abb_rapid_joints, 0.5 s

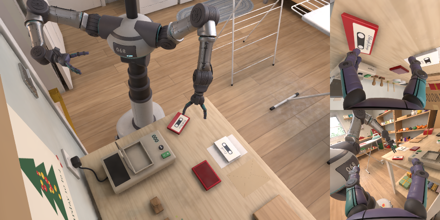R joints 144 57 27 112 28 -62 -14, 288 -109 1091, -10 99 -7, 99 9 -14, 83, tips 0 -50 96, 8 49 97, -8 49 97. L joints 164 37 -27 115 -25 -15 -111, 313 373 929, 41 0 -91, 2 100 1, 81, tips 0 46 96, 8 -45 97, -8 -45 97. Torso joints 293. Camera 865 380 1707, -57 -14 -81, -25 97 1
T_ROB_R: MoveAbsJ [144.5,57.3,26.6,111.5,27.9,-61.5,-14.0], vmax, fine, tool0;
T_ROB_R: g_MoveTo 83.2;
T_ROB_R: Set_thumb [0.0,-49.8,96.1];
T_ROB_R: Set_index [7.6,49.0,96.9];
T_ROB_R: Set_middle [-7.6,49.0,96.9];
T_ROB_L: MoveAbsJ [164.2,36.6,-27.3,114.6,-25.2,-15.4,-111.1], vmax, fine, tool0;
T_ROB_L: g_MoveTo 80.6;
T_ROB_L: Set_thumb [0.0,46.5,96.1];
T_ROB_L: Set_index [7.6,-45.3,96.7];
T_ROB_L: Set_middle [-7.6,-45.4,96.6];
Set_torso [292.6];

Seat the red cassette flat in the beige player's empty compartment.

T_ROB_L: MoveAbsJ [167.4,38.0,-25.6,123.9,-31.5,-15.5,-118.2], vmax, fine, tool0;
T_ROB_L: g_MoveTo 80.3;
T_ROB_L: Set_index [7.6,-44.6,96.8];
T_ROB_L: Set_middle [-7.6,-44.5,96.6];
